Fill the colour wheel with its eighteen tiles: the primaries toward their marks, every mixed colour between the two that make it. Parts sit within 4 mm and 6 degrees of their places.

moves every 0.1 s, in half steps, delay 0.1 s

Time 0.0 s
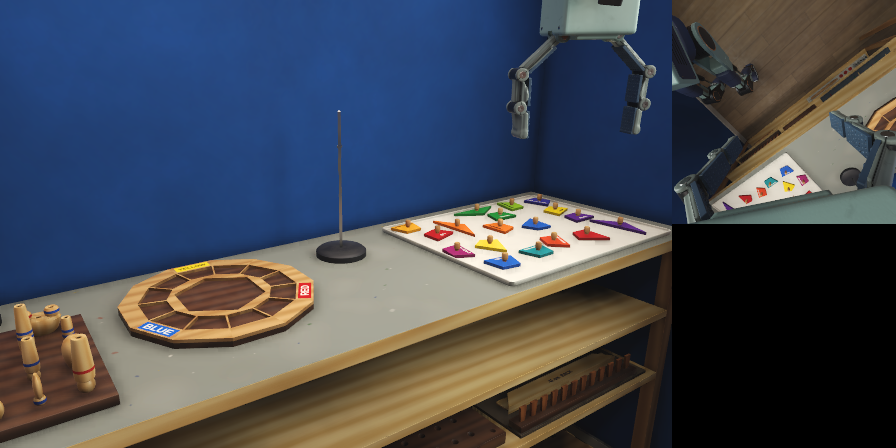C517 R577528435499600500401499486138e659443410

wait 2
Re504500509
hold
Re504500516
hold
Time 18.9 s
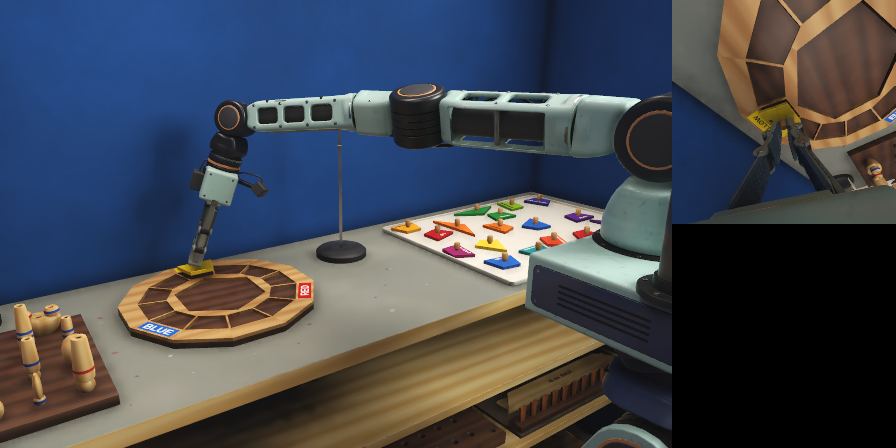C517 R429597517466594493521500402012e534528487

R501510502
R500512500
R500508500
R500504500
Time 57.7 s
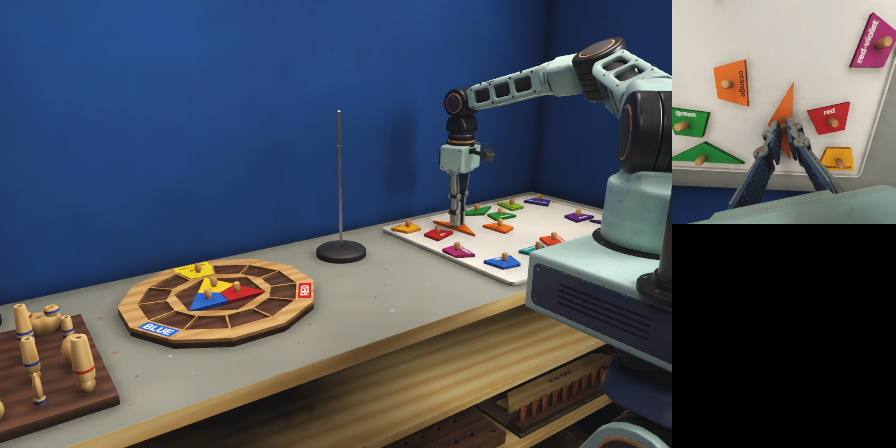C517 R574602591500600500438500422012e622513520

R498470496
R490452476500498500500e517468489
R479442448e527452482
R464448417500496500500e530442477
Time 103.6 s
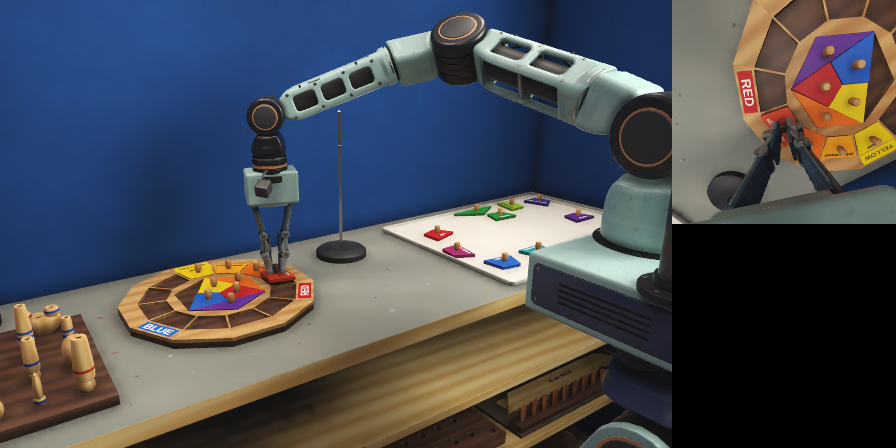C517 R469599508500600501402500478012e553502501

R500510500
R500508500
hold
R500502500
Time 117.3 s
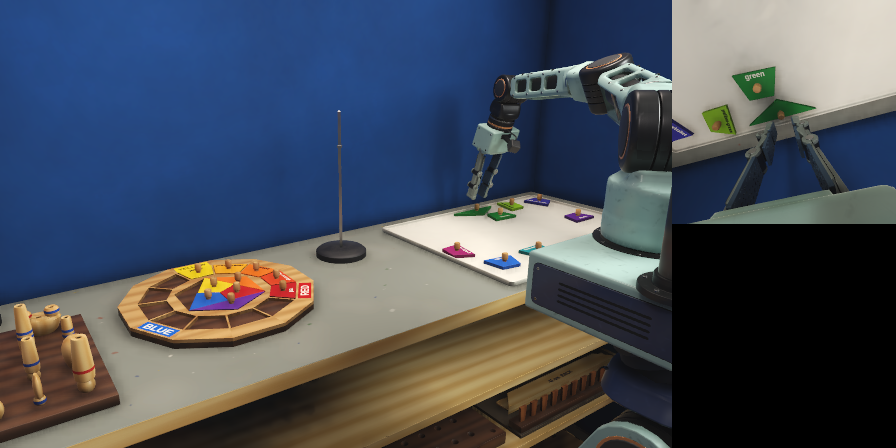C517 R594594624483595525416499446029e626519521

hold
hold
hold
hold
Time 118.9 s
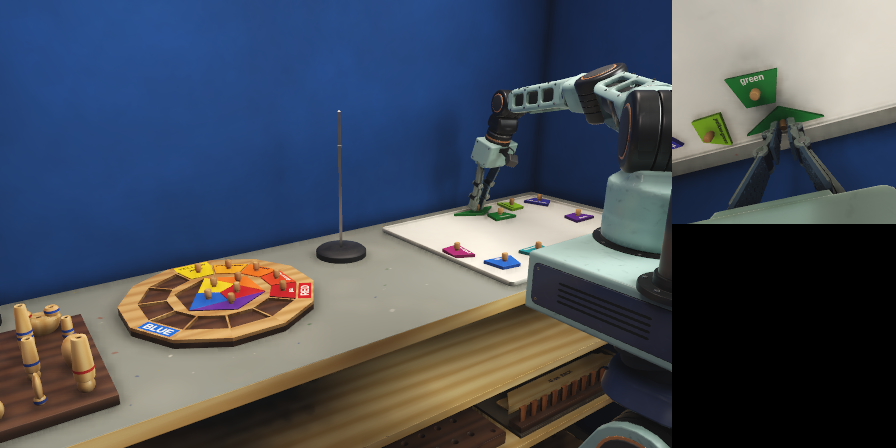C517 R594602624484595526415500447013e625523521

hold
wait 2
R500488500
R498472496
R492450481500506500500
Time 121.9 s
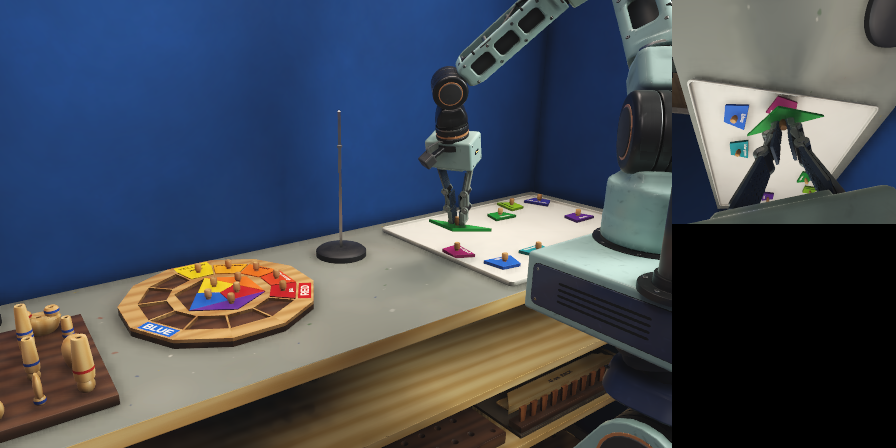C517 R564586543515595526415499553012e615464496

B500513500
B500517500
B500521500
B500525501
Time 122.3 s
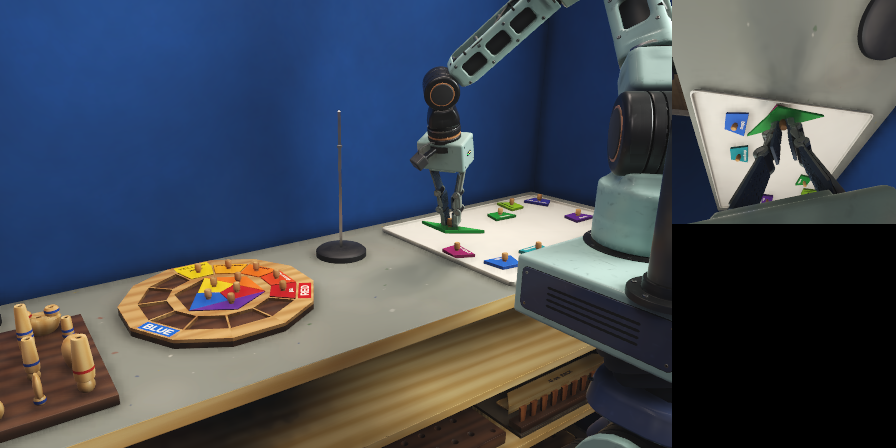C517 R559586540515595526415499553012e610464494

B500528501
B501531500
B501533500
B500534500
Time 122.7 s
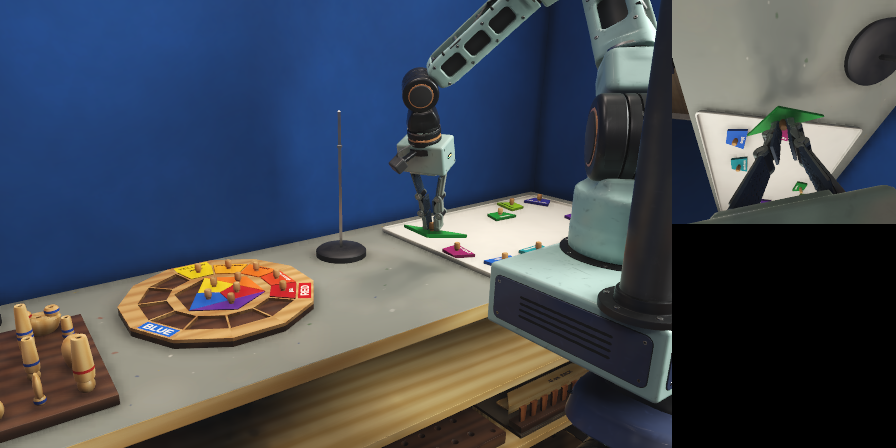C517 R547586533515595526415499553012e600464487

B500536501
B500537501
B500537500
B500537500
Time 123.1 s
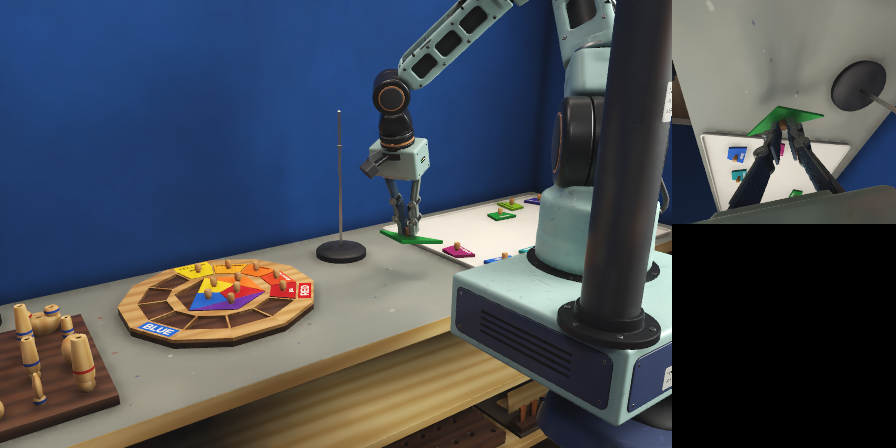C517 R535586525515595526415499553012e586464479

B500536500
B501535501
B501533501
B500531500
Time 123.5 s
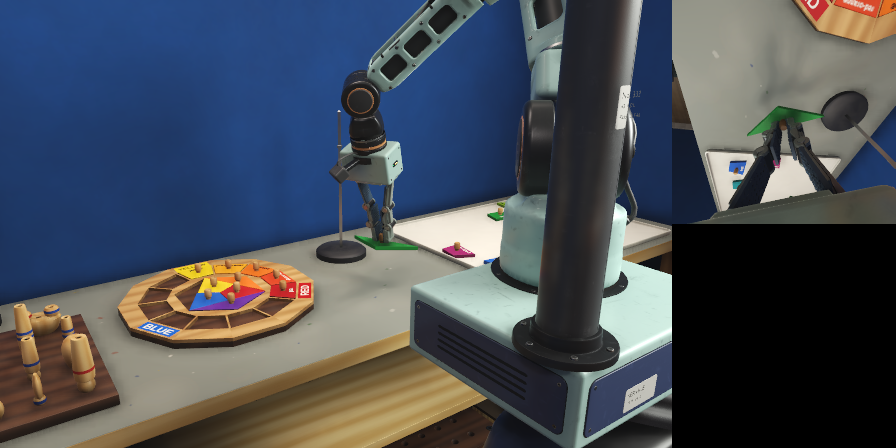C517 R520586516515595526415499553012e573464470

B500528500
B500526500
B500522500
B500518500
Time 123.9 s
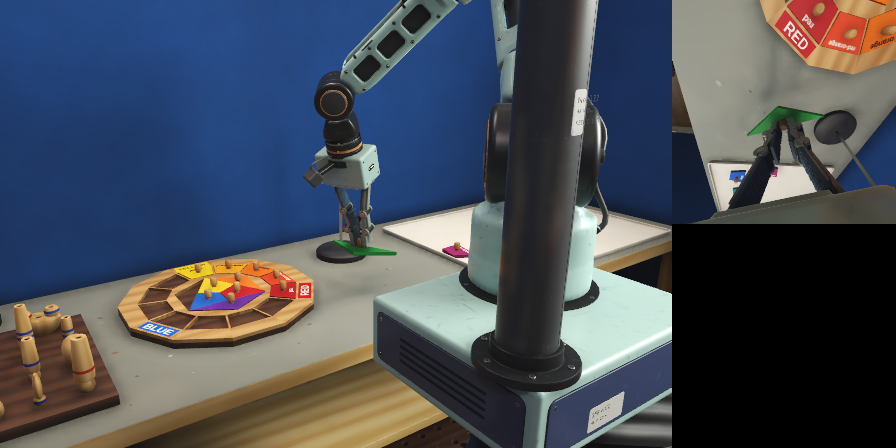C517 R509586509515595526415499553012e562464463

B500514500
B500510500
B500506500
hold
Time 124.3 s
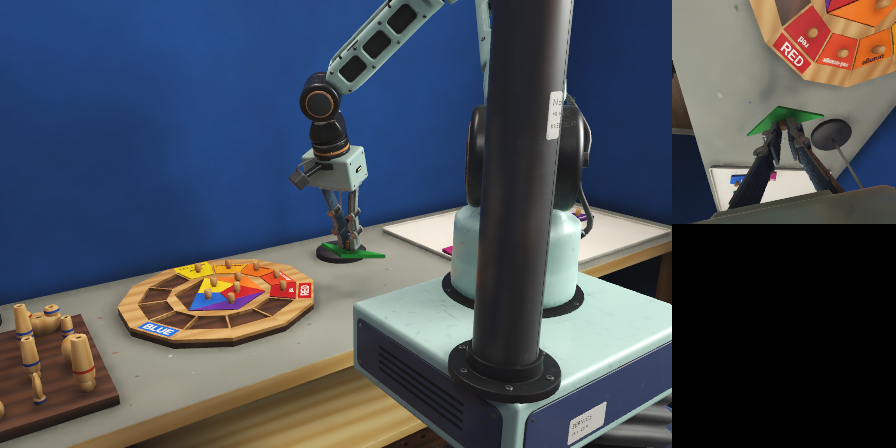C517 R505586506515595526415499553012e556464460

hold
hold
hold
hold
R488500498500506500500
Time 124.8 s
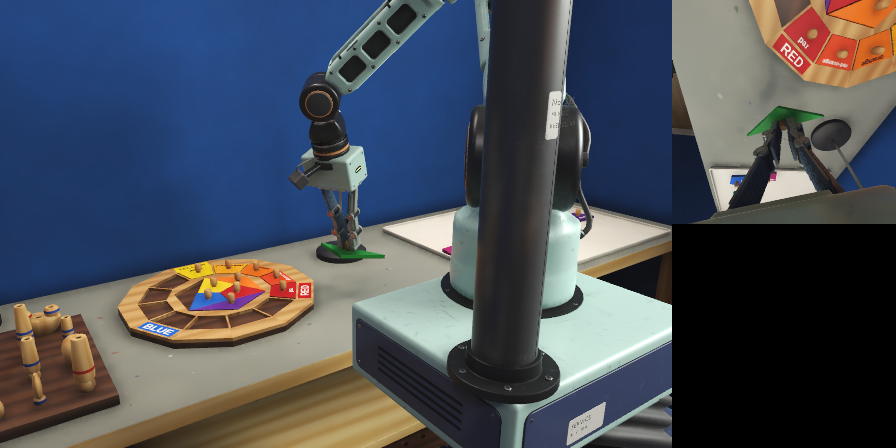C517 R505586506515595526415499553012e556464460

R472500494500516500500
R446500490500528500500
R423500486500538500500e433526527
R400500482499542498500e415538530
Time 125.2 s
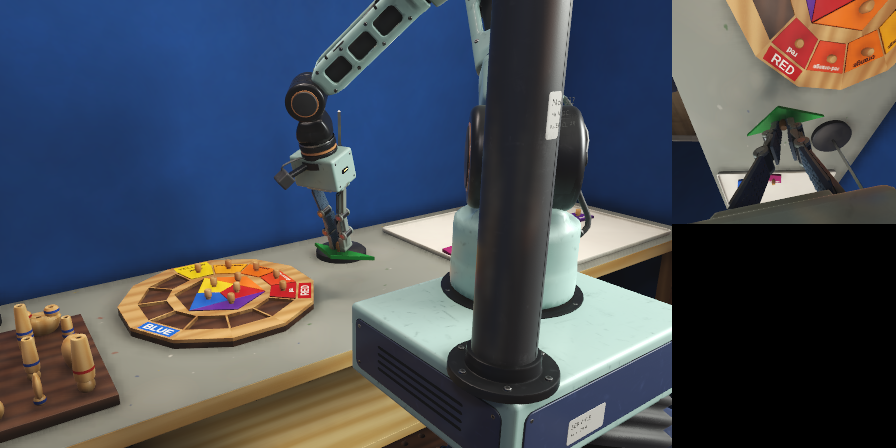C517 R498586505518596523422499563012e550466462

R386502479500544500500e402544525
R378500476503544501500e397546518
R380500475503544501500e397550512
R381502477501544502500e398556503
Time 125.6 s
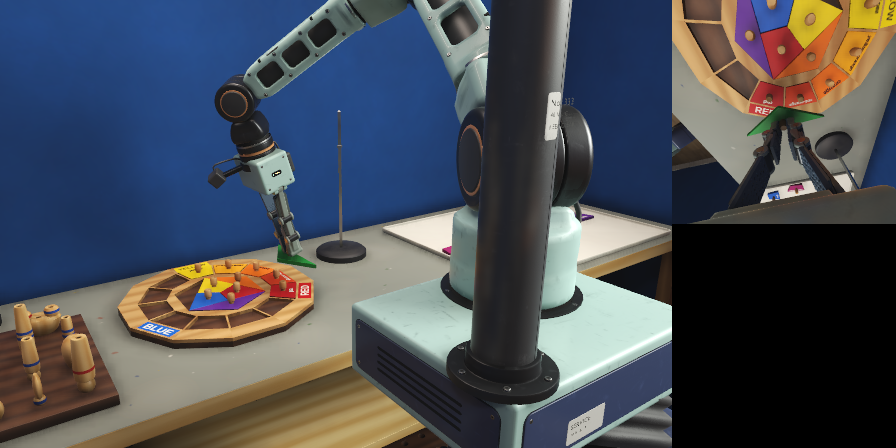C517 R474586500525595516448500585012e529476467

R379504478501544502500e396562495
R381508477503542501500e396568488
R388514479503538501500
R410524485501530502500
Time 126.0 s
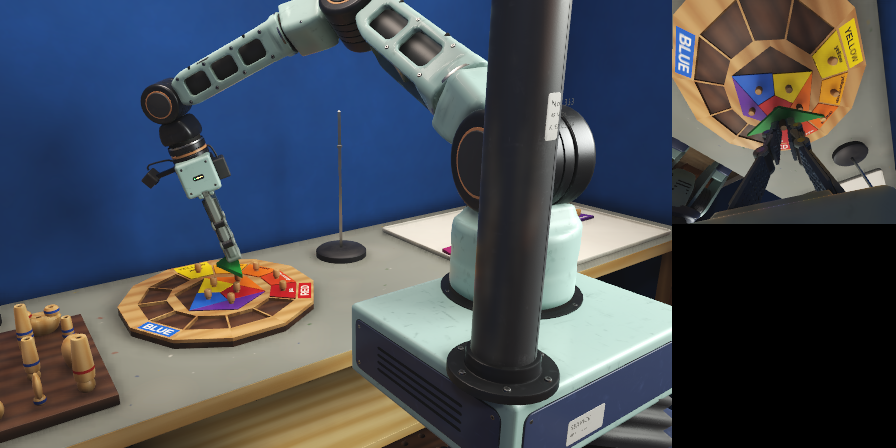C517 R447587495529595507479500598012e506490467

R433532490501520502500
R462532496503510501500
R480526498503504501500
R491518499
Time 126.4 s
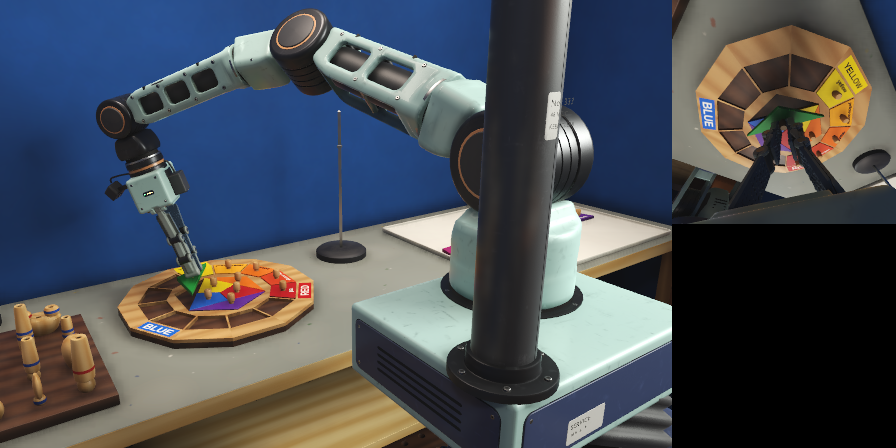C517 R433592492530595502495500600012e491503462

R498514501
hold
hold
hold
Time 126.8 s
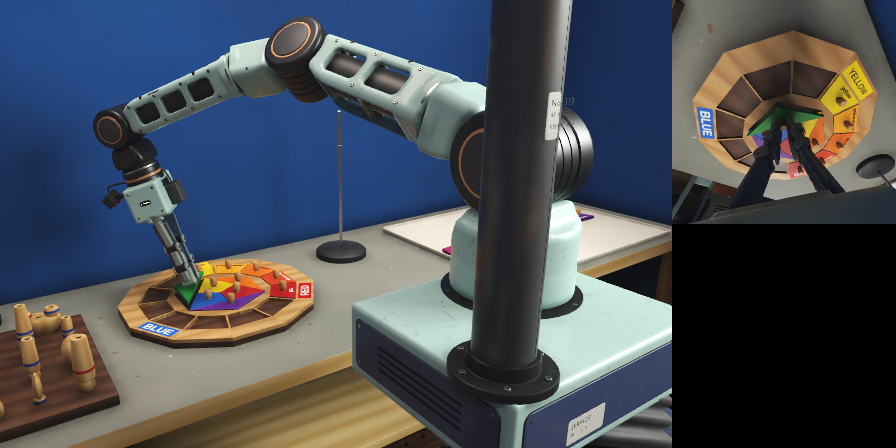C517 R431596492530595503496499600012e490505462

R498506501
R496514502
R496516502499500498500
R498512501
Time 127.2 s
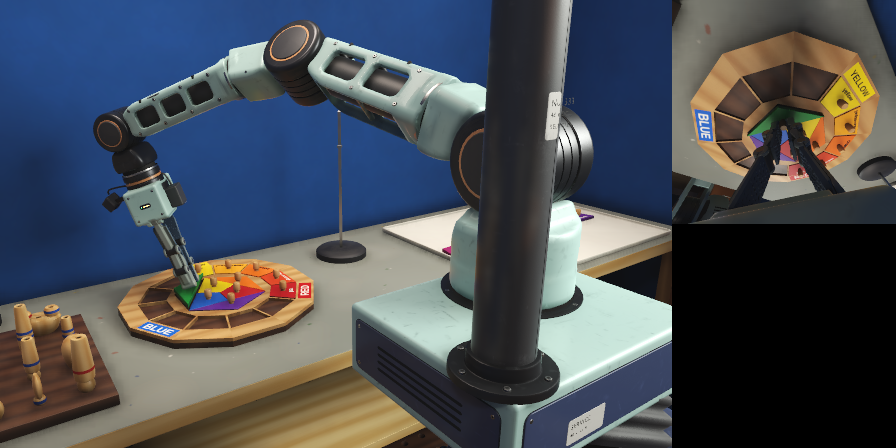C517 R431598492530595502496499600012e489506462

R500510500
R500510500
hold
hold
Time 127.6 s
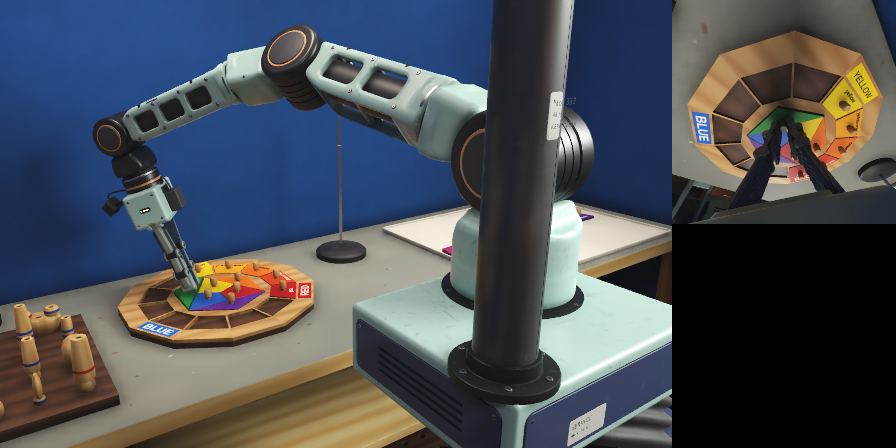C517 R431600492530595502496499600012e488508461

hold
hold
R498500501501500502517
hold
hold
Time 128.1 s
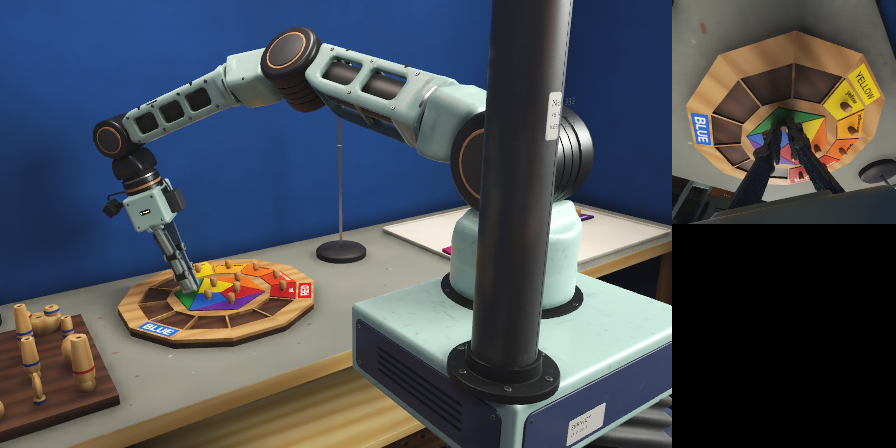C517 R431600492530595502496499600012e488508461

hold
hold
hold
hold
hold
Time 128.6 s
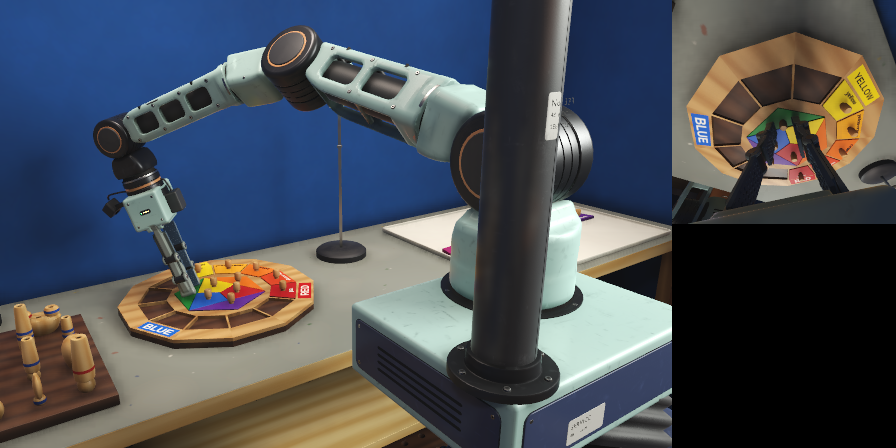C517 R430600492530595502496499600029e488508461

R500488500
R505472502
R528456510500496500500e532464515
R554450521499490503500
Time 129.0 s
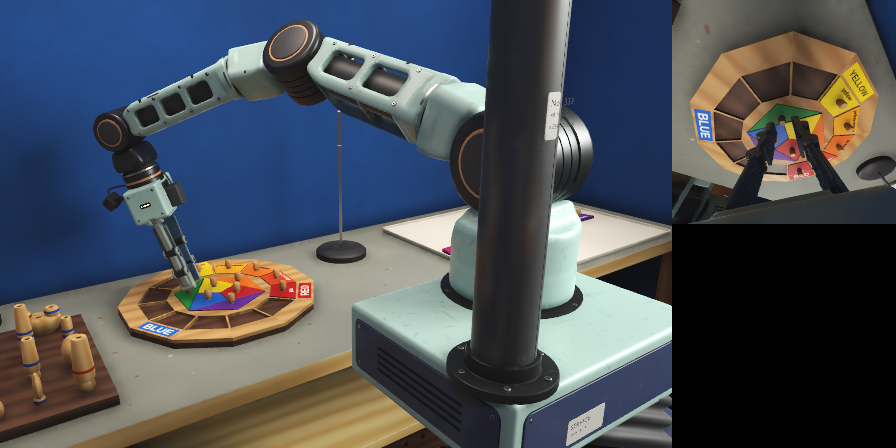C517 R432596493530595503496499600029e489506461

R586458536499482503500
R606474543498474505500
R617488548496466506500e616436531
R619494549497460508500e621448526
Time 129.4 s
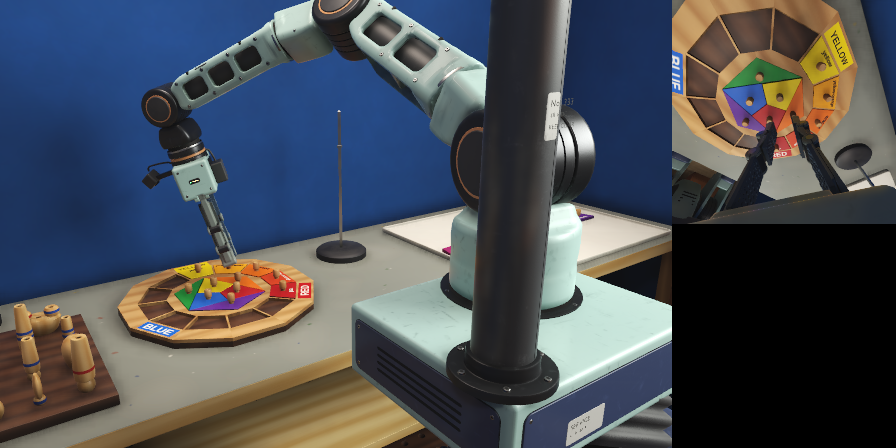C517 R448589499527596506483498598029e507491467

R619498549497456508500e621454516
R618498547496456506500e615464507
R618500547494456507500e614474503
R617500548494456507500e612482500
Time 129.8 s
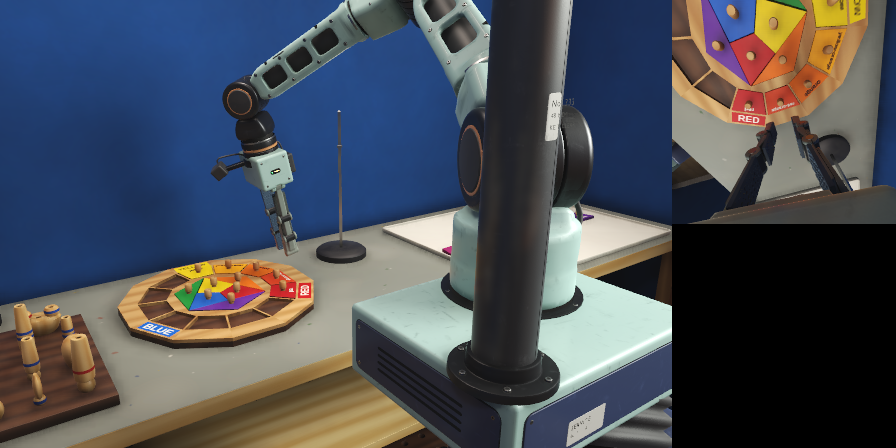C517 R478588511517598512448499586029e533480471

R617500549493456505500e610490494
R617500548493456505500e607500491
R617500548493454505500e606508489
R618500547493454505500e601516487
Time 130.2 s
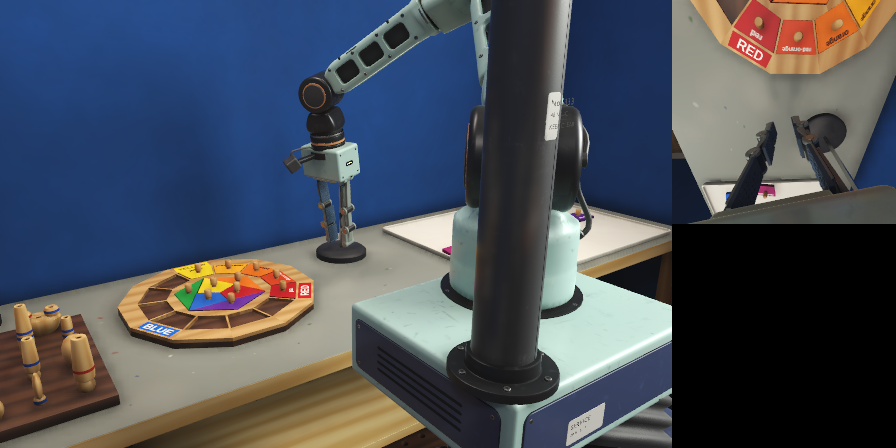C517 R504588522509599512423499563029e558478470

R618502547493456503500e594526488
R618502547493456503500e586532489
R617502548493454503500e575536489
R617502548492454501500e565542491
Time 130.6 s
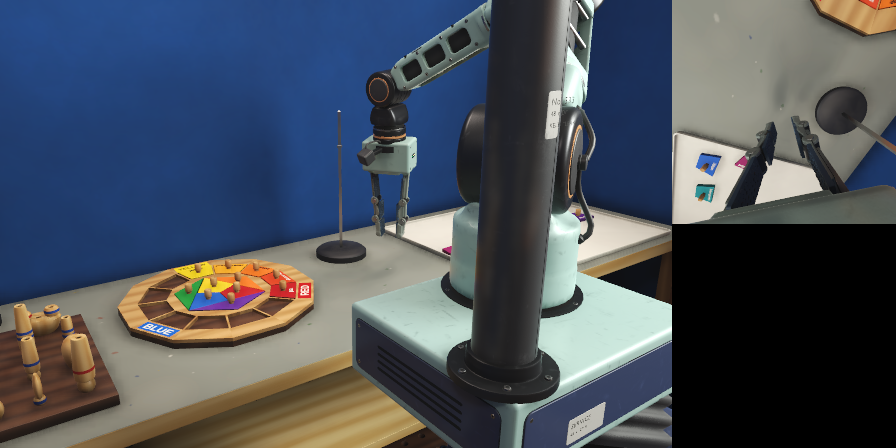C517 R530588533502600508406499534029e580483467

R617504548494456500500e555548497
R616510546494458500500e544550502
R603518540493462499500e530550505
R583526533495468498500e517548510
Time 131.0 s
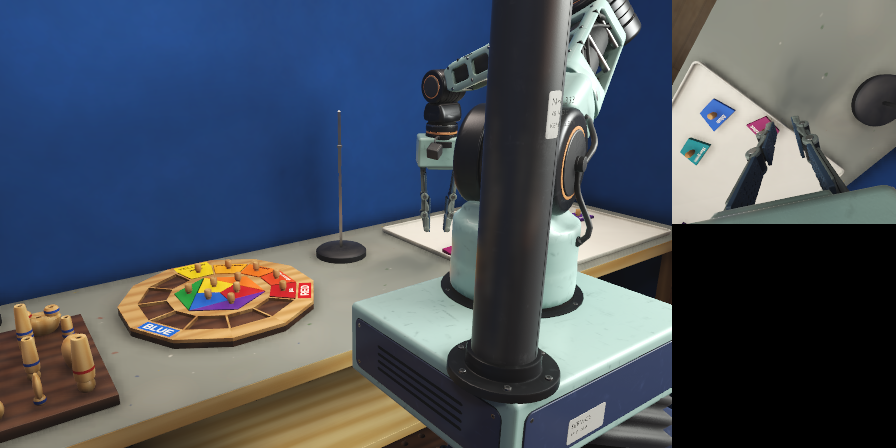C517 R553589542499600503400499506029e593493466

R552528522497478499500
R526524511499488498500
R508514503501494497500
hold
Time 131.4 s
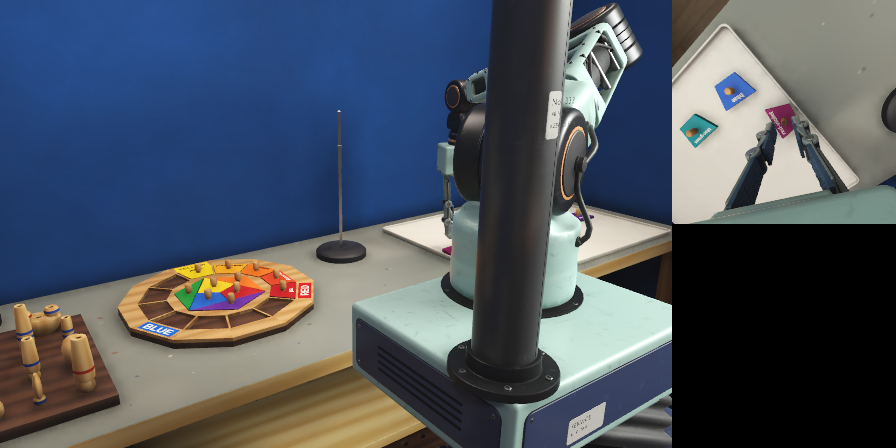C517 R566595547499600499401499488029e595502468

hold
hold
R498516501
R498530501
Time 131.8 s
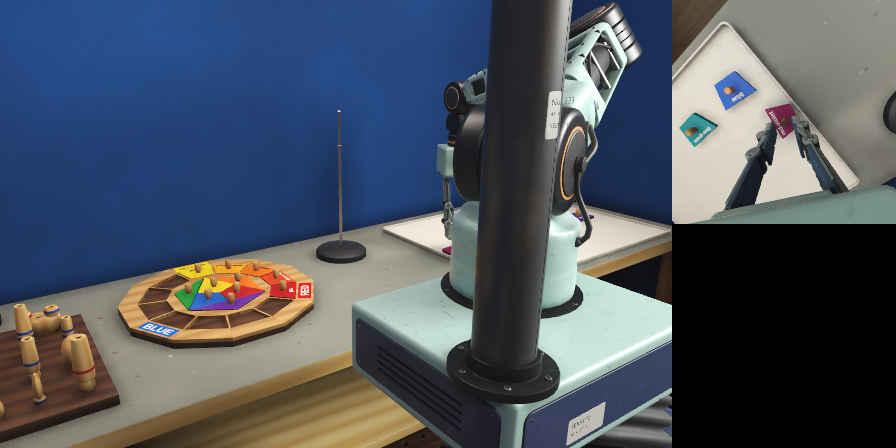C517 R566596547500600500401500487029e595502468

R498534501
R498526501
R500514500
R500504500
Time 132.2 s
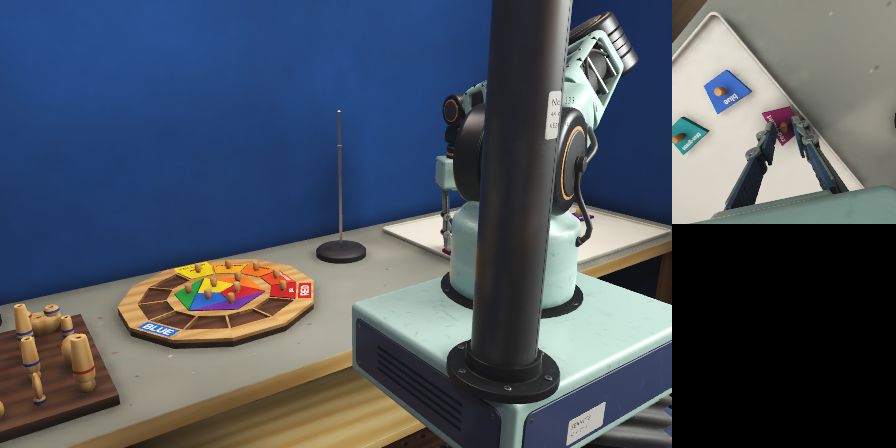C517 R565602547500600500401500487029e595504469

hold
R500500500500500500471
hold
hold
hold
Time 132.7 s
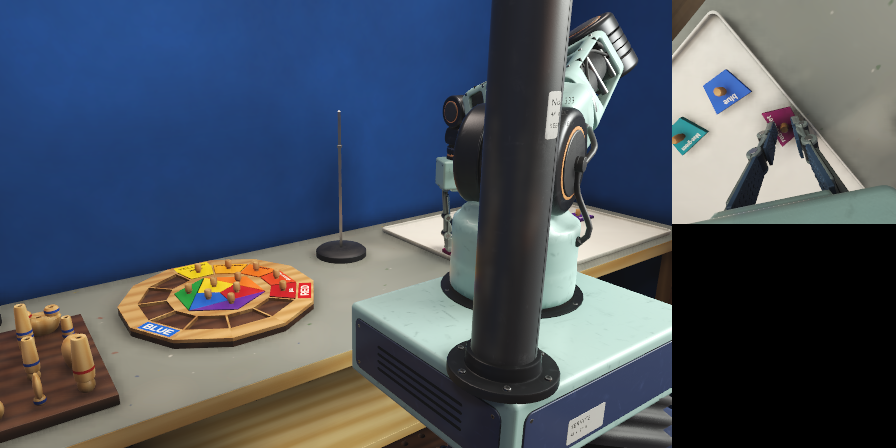C517 R565602547500600500401500487027e595505469

hold
hold
hold
hold
R500486500
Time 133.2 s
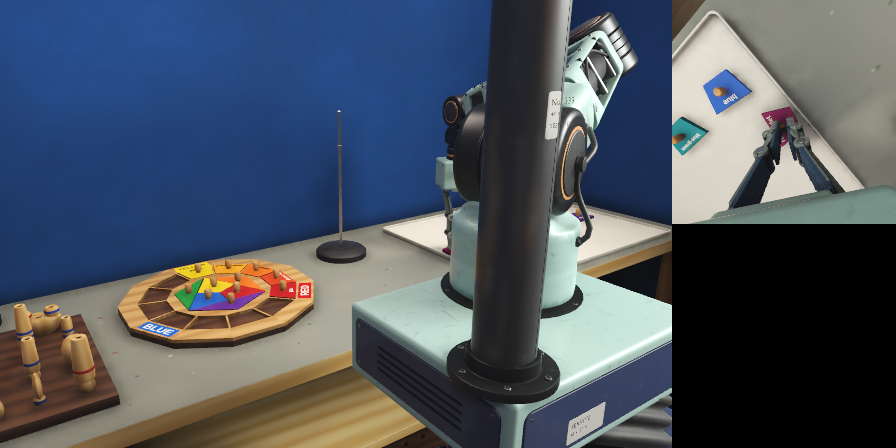C517 R565602547500600500401500487012e595505469

R497470497
R479450485500504500500e502470488
R455442469500508500500e500458483
R430452449500514500500e491446482
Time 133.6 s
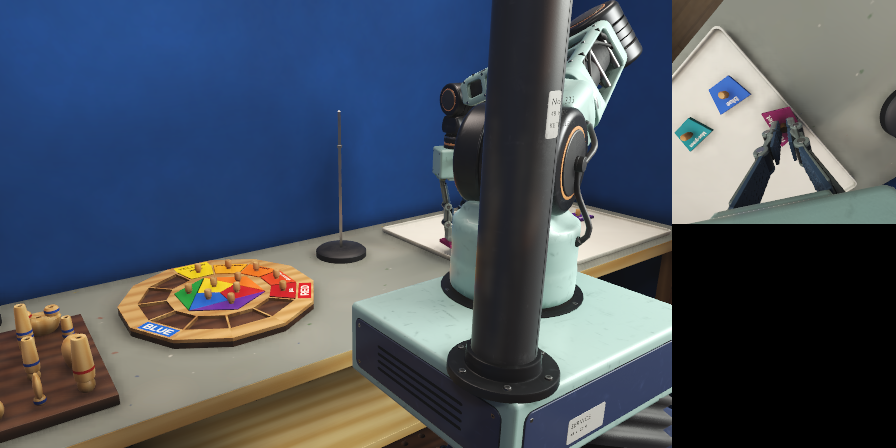C517 R563596546500600500401500488011e595501468

R408468434498522501500e481446486
R395482428498526501500e473450492
R394494424498528501500e466456496
R394498424498530501500e461462501
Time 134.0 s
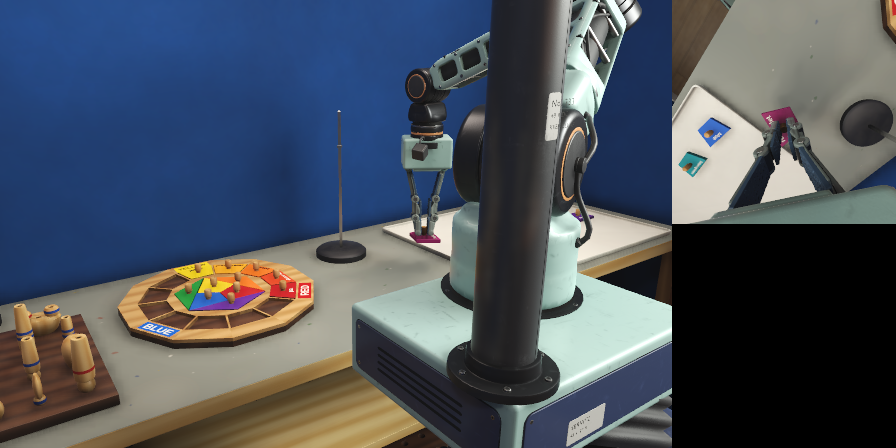C517 R541588530500600501400500506011e591488464

R394500424498530501500e456466503
R394500426498530501500e450468505
R394500424499530503500e444468506
R394498424499530503500e438470506
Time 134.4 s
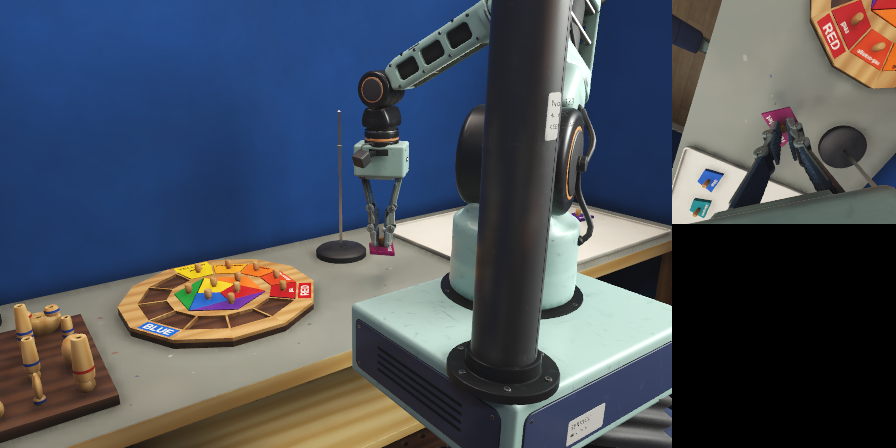C517 R518588513501600500404500529011e581480465

R396500426498530501500e434474507
R394500426498530501500e428480508
R394502424498530501500e422482506
R399506427501528502500e420488505
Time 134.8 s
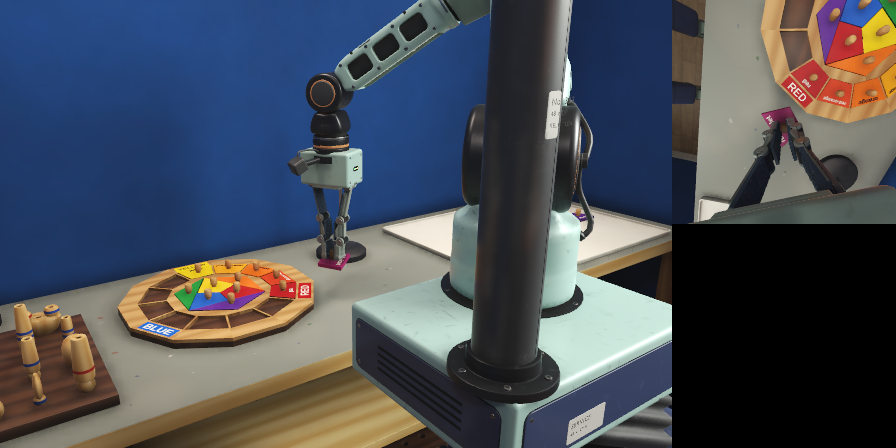C517 R495588497500600500413500550011e566474466

R403510431501526502500e421494506
R418520443500520500500e428504508
R436528455498514501500e439512510
R458530472499508503500e461514509
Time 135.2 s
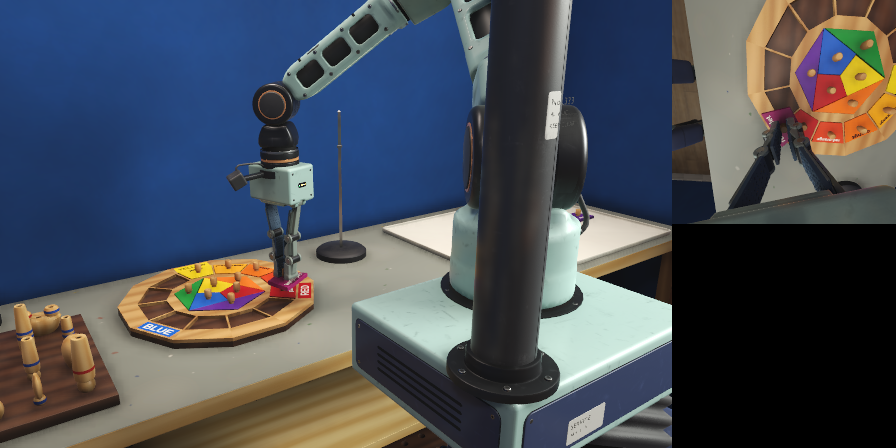C517 R475592482501600500423500564011e548472467

R479526485e475512508
R493520492e490510506
R497514497
R500508500
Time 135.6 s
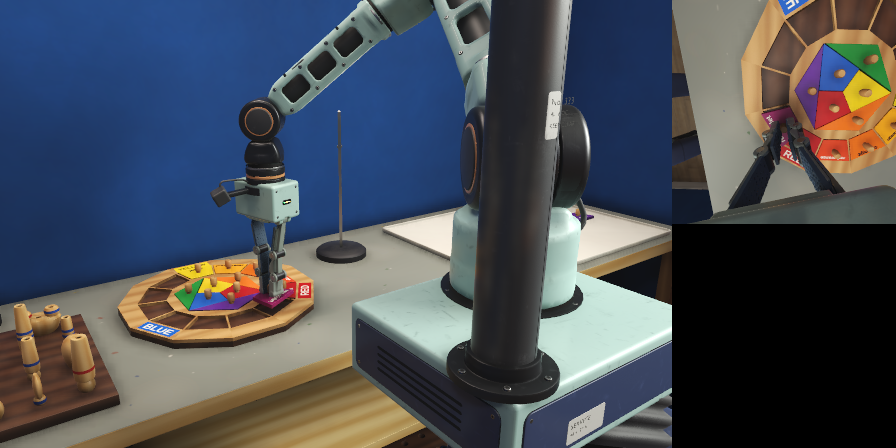C517 R470597479499600500425500566011e541475469

hold
R500500500500502500500
hold
hold
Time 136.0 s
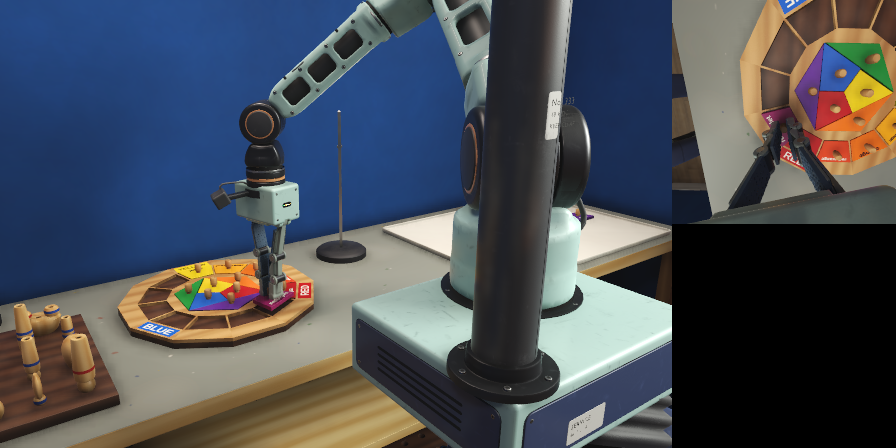C517 R470598479499600500425500566011e541476469

R502504499
R502510499
R500514500502500499500
R500512500
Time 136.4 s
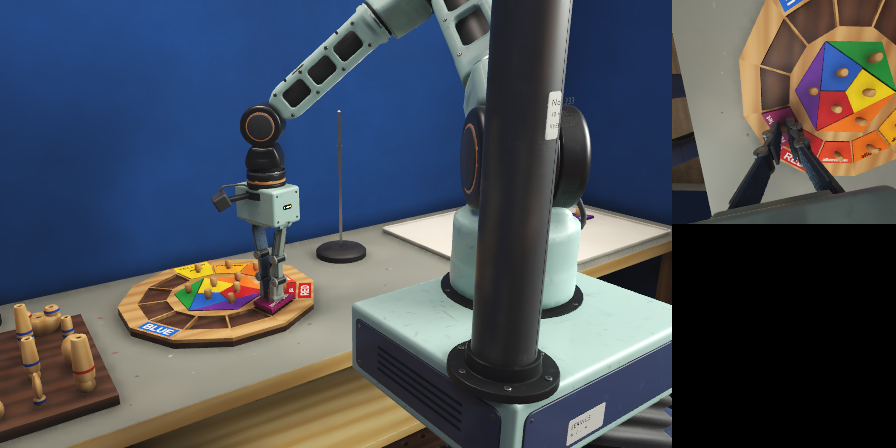C517 R471599479499600500425500566011e540476470

R500510500
R500508500
hold
hold
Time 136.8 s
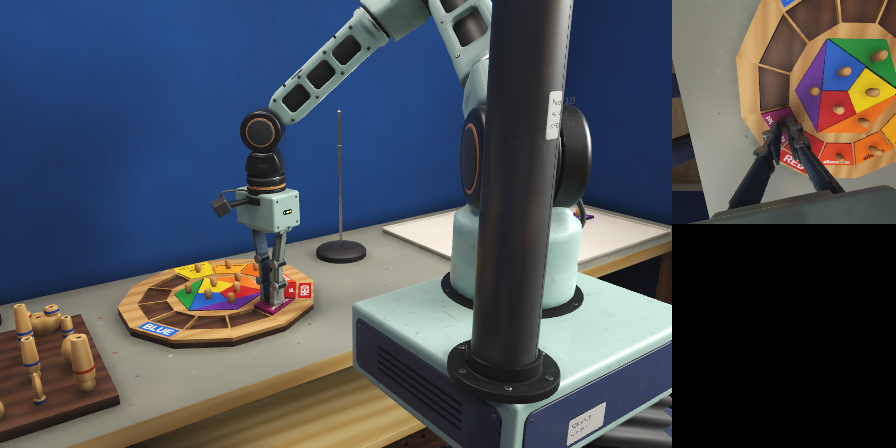C517 R471601479500600501425499566012e539477470

R500502500
hold
R500502500498500501517
hold
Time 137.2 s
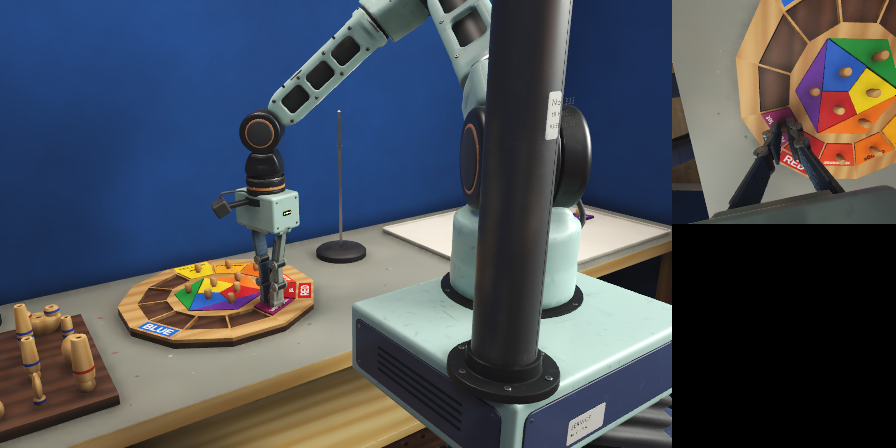C517 R471601479500600501425499566011e539477470

hold
hold
hold
hold
R500486500
